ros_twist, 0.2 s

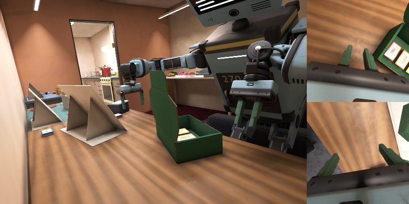R 457 -459 106, -1 0 -100, 99 -11 -1, 106. L 452 190 133, 50 3 -87, 4 -100 -1, 30. Base. Camera 930 436 321, -55 -81 -21, -81 58 -11

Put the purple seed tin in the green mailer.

right_twist: {linear: {x: 0.063, y: -0.227, z: -0.009}, angular: {x: 0.02, y: -0.03, z: 0.27}}
right_gripper: {position: 0.106}
left_twist: {linear: {x: 0.000, y: 0.000, z: 0.000}, angular: {x: 0.00, y: 0.00, z: 0.00}}
left_gripper: {position: 0.030}
cmd_vel: {linear: {x: 0.000, y: 0.000}, angular: {z: 0.00}}
